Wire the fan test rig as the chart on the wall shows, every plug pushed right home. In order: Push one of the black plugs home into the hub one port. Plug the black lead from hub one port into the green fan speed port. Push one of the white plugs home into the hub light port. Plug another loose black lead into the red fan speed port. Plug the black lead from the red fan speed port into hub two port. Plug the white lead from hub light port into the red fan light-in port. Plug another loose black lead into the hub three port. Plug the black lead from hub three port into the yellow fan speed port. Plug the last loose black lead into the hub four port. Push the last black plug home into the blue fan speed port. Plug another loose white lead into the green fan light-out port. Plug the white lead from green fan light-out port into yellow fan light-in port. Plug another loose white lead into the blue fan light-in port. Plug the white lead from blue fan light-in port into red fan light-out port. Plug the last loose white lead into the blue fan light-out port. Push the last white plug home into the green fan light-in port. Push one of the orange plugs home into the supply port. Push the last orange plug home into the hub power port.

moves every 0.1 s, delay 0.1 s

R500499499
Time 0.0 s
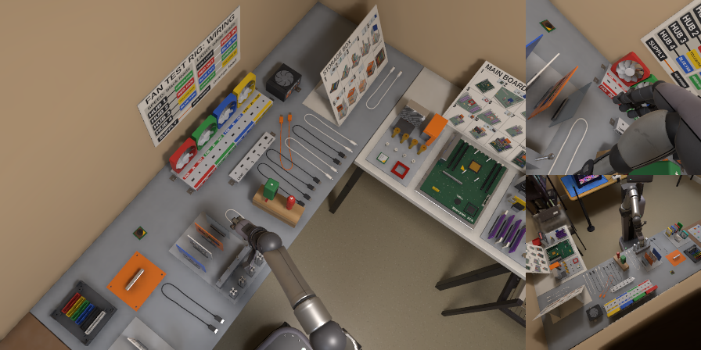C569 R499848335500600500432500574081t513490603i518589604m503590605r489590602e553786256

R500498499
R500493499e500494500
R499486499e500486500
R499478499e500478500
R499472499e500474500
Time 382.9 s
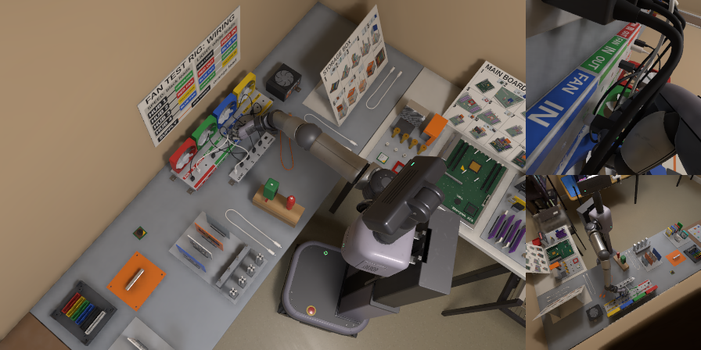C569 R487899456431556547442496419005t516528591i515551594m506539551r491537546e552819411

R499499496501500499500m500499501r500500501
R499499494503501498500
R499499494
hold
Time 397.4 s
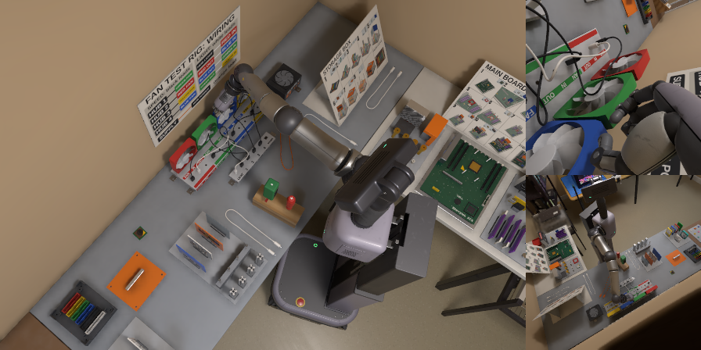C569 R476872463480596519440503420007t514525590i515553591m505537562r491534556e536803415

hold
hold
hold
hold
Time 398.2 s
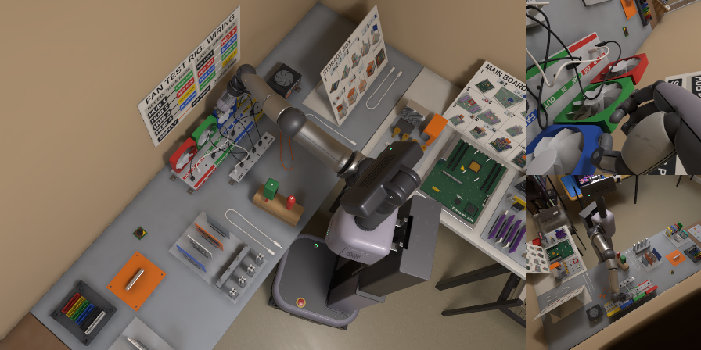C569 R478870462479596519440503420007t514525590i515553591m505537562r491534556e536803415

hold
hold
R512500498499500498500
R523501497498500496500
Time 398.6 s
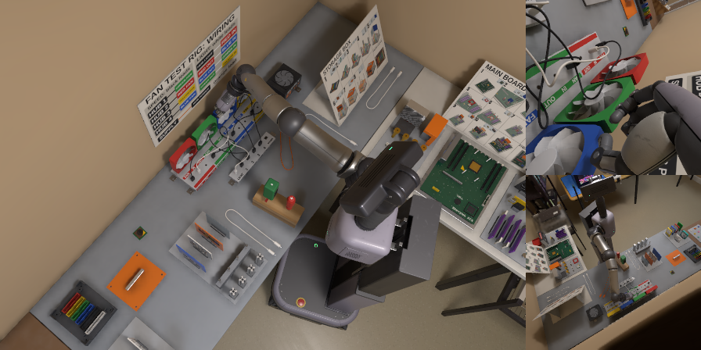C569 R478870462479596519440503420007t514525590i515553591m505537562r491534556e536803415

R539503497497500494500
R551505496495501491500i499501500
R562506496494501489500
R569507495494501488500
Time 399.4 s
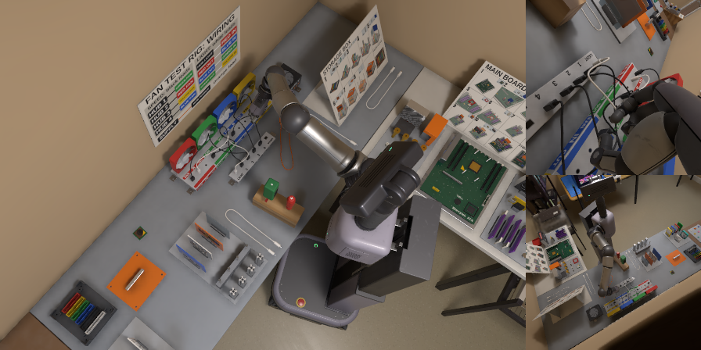C569 R515875458500600507440506420008t514525590i515554592m506537563r491534556e537793413

R573508495493501487500
R573508495493501487500
R573509495493501487500e508504513
R573509495493501487500e509507516
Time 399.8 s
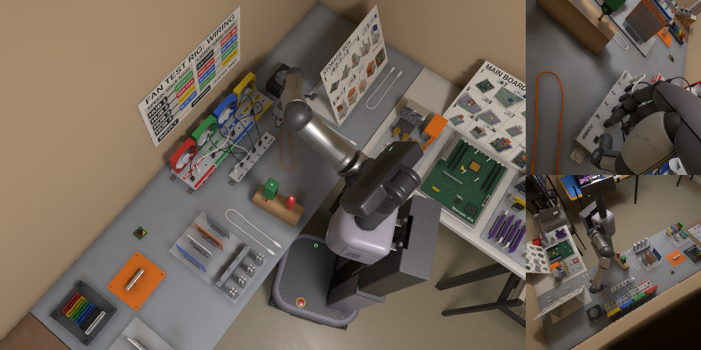C569 R540878455514599498440507420008t514525590i515554592m506537563r491534556e539793415

R572509495493501487500e510510518
R572508495493501487500t500499500i500501500
R572509495493501487500
R572510495493501487500
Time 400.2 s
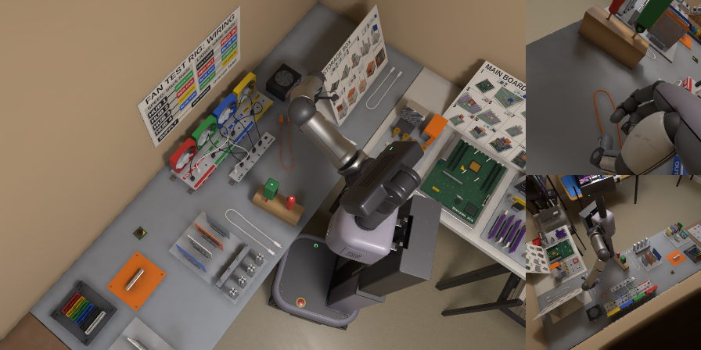C569 R564881453528595490440509420008t514525590i515554592m506537563r491534556e543795420

R570517494493502487500
R566524494493502486500
R556532494494501487500
R546536494494501488500
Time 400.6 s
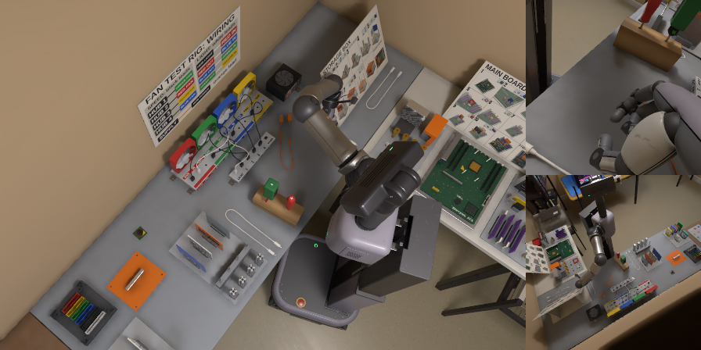C569 R588887450541589480440510421009t514524590i515555592m506537563r491534556e547804427

R533533494496501491500
R524528495497501493500
R513517497
R506508498499500498500
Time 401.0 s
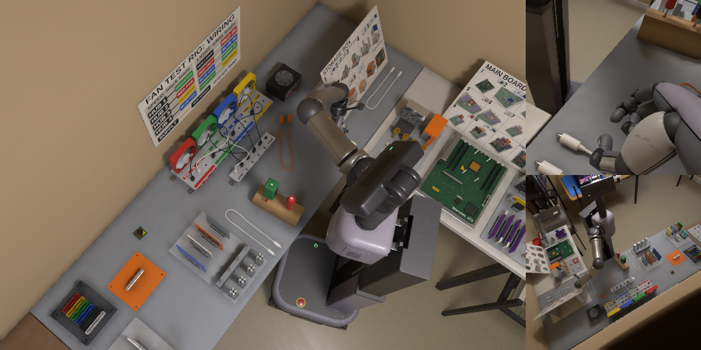C569 R599898448550583475440512421009t514524590i515555592m506537563r491534556e552816432

hold
hold
R500500499
hold
R502503498
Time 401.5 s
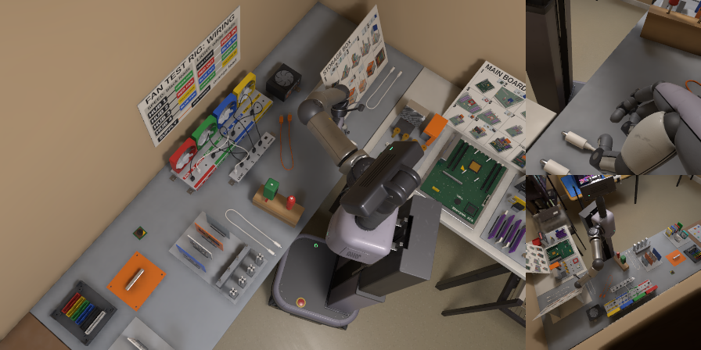C569 R600899448551582474440512421009t514524590i515555592m506537563r491534556e554818433

R506509496
R511518494
R515525493
R516527493e514516507
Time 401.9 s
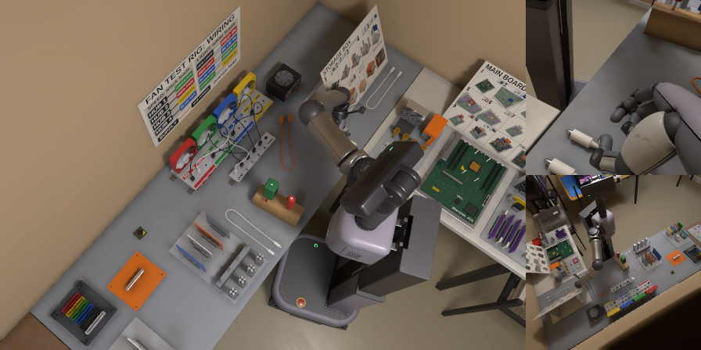C569 R602903446551582474440512421009t514524590i515555592m506537563r491534556e555820433

R513525494
R510520495
R506514496
R504509497
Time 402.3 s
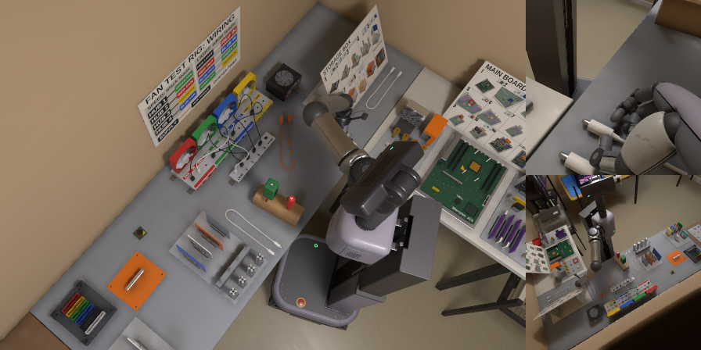C569 R606911445551582474440512421009t514524590i515555592m506537563r491534556e559825435

hold
hold
hold
Rt500505500i501495500
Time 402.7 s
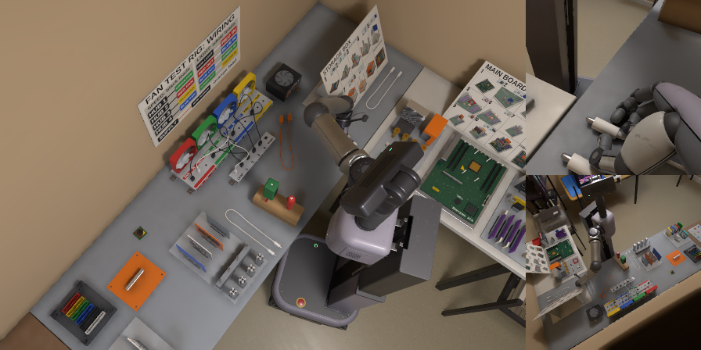C569 R607913444551582475440512421009t515524590i515555592m506537563r491534556e560827435

hold
hold
Ri500495500
Rt500496500i500497500
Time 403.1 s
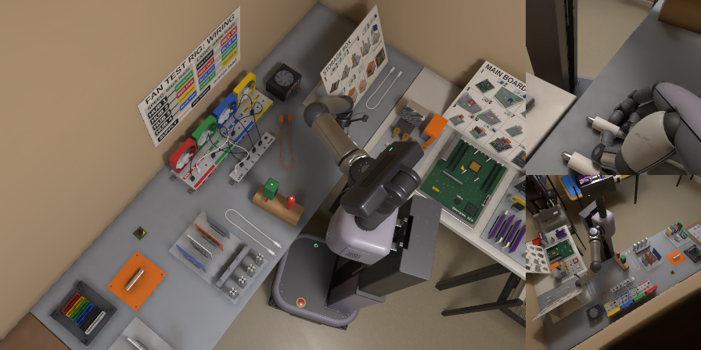C569 R607913444550582475440512421003t515528590i516550592m506537563r491534556e560827435

Rt501510494i502488493m500500499r500500498
Rt503524484i505478482m500500497
Rt505531474i507474472r500500497
Rt505528479i507476477m500500497
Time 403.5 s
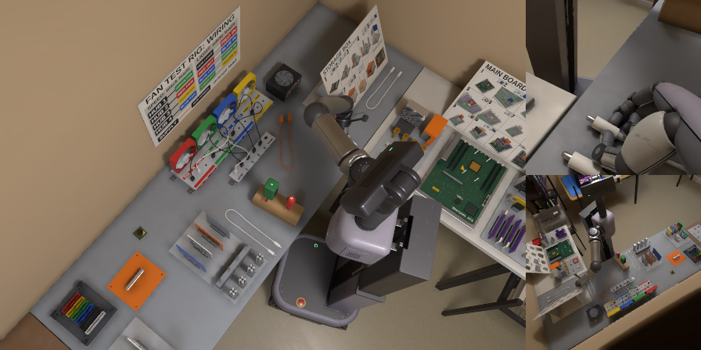C569 R607913444550583475440512421001t515529590i516547591m506537561r491534554e560827435

Rt504525482i506477480m500500497r500500498
Rr500500498
Rt505526478i507474476m500500497r500500498
Rt505528475i508473473r500500498
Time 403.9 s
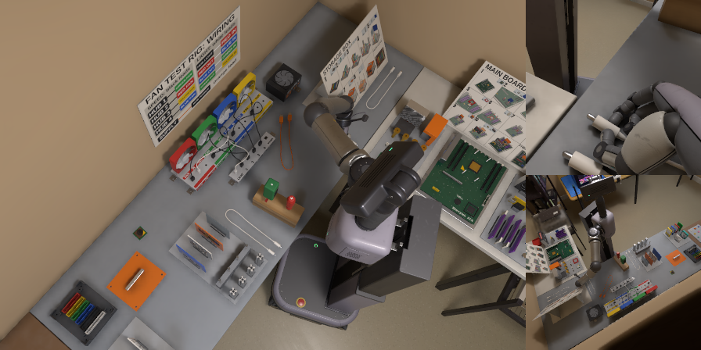C569 R607913444551582475440512421000t515530590i515548592m506537557r491534552e560827435

R500501499t505529474i508472471m500500497r500500498
Rr500501498
Rm500500498r500501498
hold
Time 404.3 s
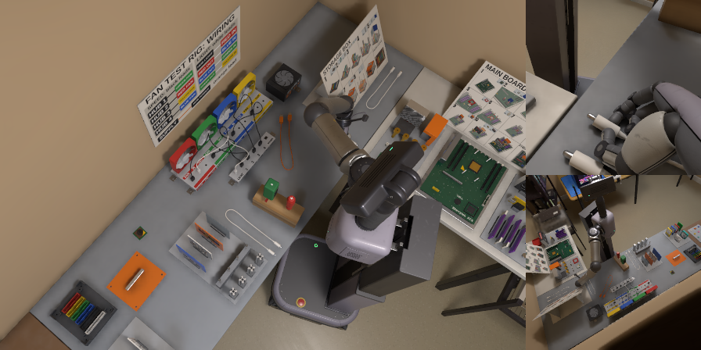C569 R607913444551582475440512421000t515531590i515549592m506537554r491535549e560827435

hold
R499502498i508471470m500501499r500501499
hold
hold
R496490499502503503500
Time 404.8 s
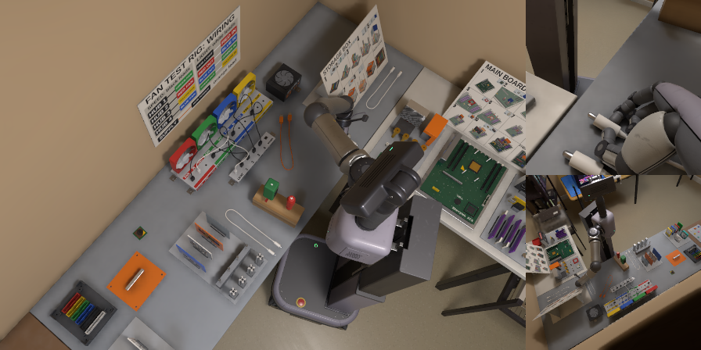C569 R607913444551582475440512421000t515531589i515549592m506538553r491536548e560827435

R493477499504506506500
R488459499507510510500t505526477i508471472r500500499
R485446498509514513500t504523481i507473476m500500499r500501498
R481435497512517515500t504520485i506475480m500500498
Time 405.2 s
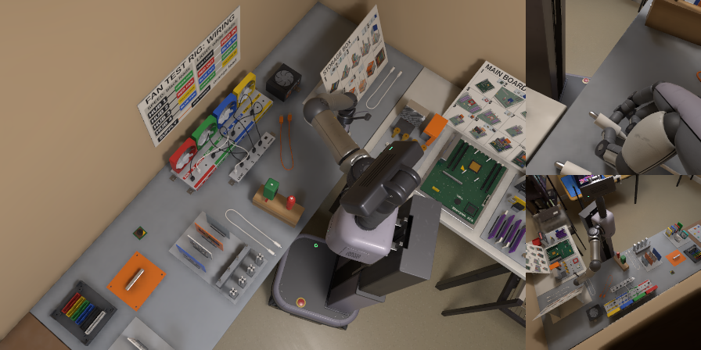C569 R604905444543587476434512426000t514532589i515549592m506538553r491536547e559821436

R479430497514519517500t503516489i505478485m500501498
R473434497516519520500t503519486i505477482m500500499
R467443496517519524500t503523482i506476478m500500501
R461460496518518527500t504526479i507474475r500500501
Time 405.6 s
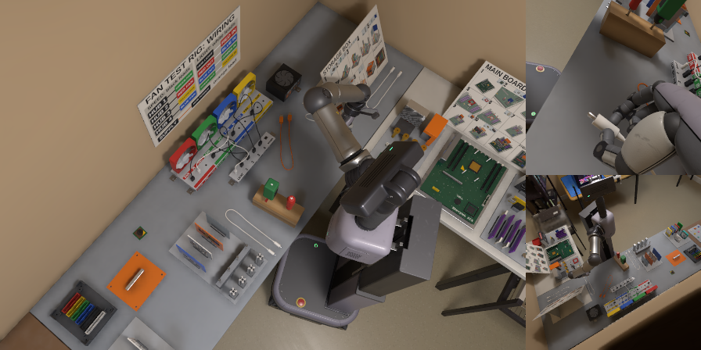C569 R596884444520597485418508444000t515530590i516548592m506538551r491537546e556800433

R458475496518517529500t505528475i507473471
R456488496519516529500i508473471
R455495496519516528500t505525480i507474476m500500499r500500499
R454499495520517527500t504521484i506477480m500501498r500501498
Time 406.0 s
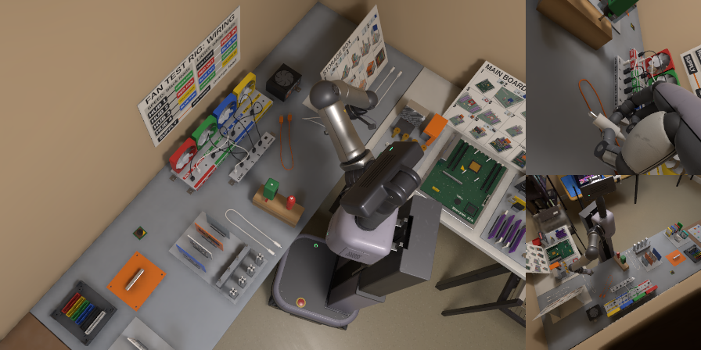C569 R580876445487599507408491461000t515531590i515549592m506538552r491537547e558785429

R454501495520518526500t503517488i505479484
R454501494521519525500t502515490i504482487
R455501495521520524500t502519487i505479484m500499501r500500501
R454501495521521523500t503522484i506477480m500499502e534508520
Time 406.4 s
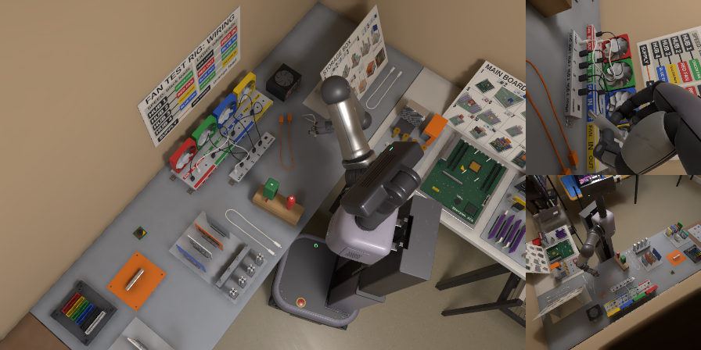C569 R564876445464586536407472476001t515530590i515548592m506539550r491537545e566779430

R452502495521523521500t504525481i507475477
R445502495521525516500t504527477i507474473
R437502495520526510500t505529474i508473470
R428500496515525499500r500499500e515531517
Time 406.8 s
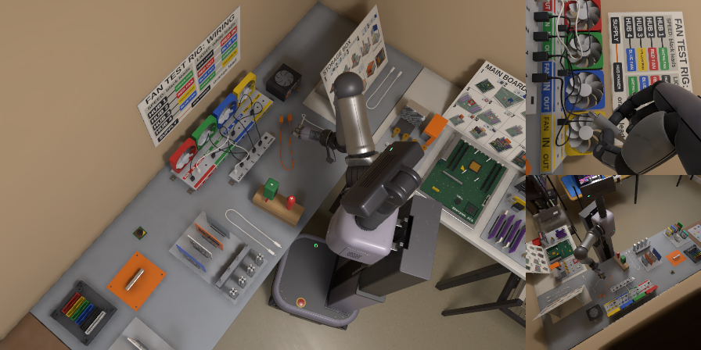C569 R547876445461565565411455491000t515530590i515548592m506538552r491537546e577784436

R422499497508523490500i508472470
R419497498501521482500t504527475
R418498497496519479500
R417499496493519477500t504526478
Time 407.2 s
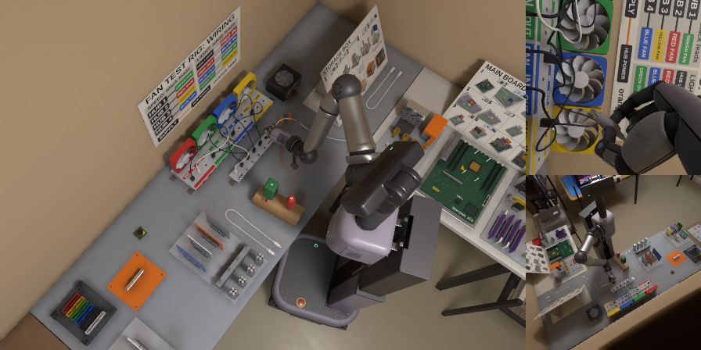C569 R526876447484559579408463509000t515533589i515550591m506538552r491536546e578792440

R417501495492520478500
R420510494495522481500e427511456
R427521494499525483500e425532449
R442532493504524487500
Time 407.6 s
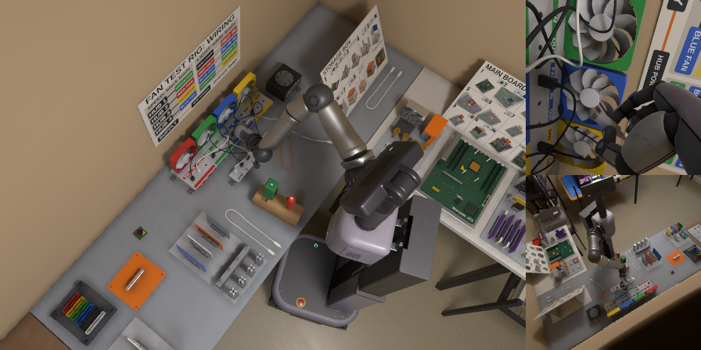C569 R496877448522564574407490536000t515533589i515550591m506538552r491536546e556791430

R458537494508522490500
R474533495510516493500
R485526497510512495500i509470469
R493515498507507497500
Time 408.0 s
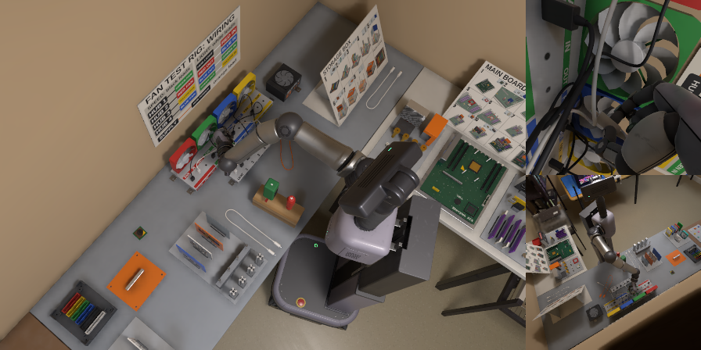C569 R482889447547554570418498557000t515533589i515550592m506538552r491536546e535808414

Ri508470474
Rt504522482i507472478m500500499r500501499
Rt503519486i506475482m500501498
Rt502516490i505478487
